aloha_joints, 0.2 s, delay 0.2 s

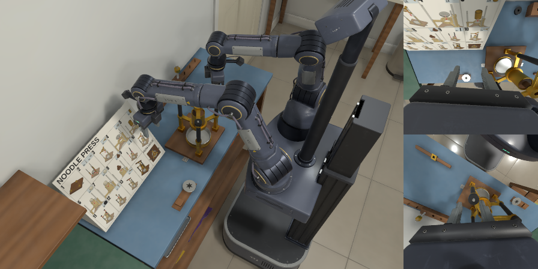R joints -83 44 -70 90 22 80 158, 390 -3 1080, -1 -1 -100, -55 83 0, 40. L joints -25 27 -36 77 -4 75 -13, 513 279 1062, 4 -1 -100, -10 -99 1, 52. Torso joints 499. Base. Camera -28 857 2077, 29 -51 -81, -87 -48 -1
[-0.428, 0.477, -0.623, 1.345, -0.063, 1.315, -0.225, 0.47, -1.444, 0.765, -1.220, 1.568, 0.377, 1.399, 2.762, 0.37, 0.499, 0.000, 0.000, 0.000]

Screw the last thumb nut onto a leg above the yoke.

[-0.425, 0.621, -0.501, 1.224, -0.016, 1.215, -0.342, 0.47, -1.153, 0.764, -1.031, 1.369, 0.219, 1.463, 2.174, 0.51, 0.499, 0.000, 0.000, 0.000]
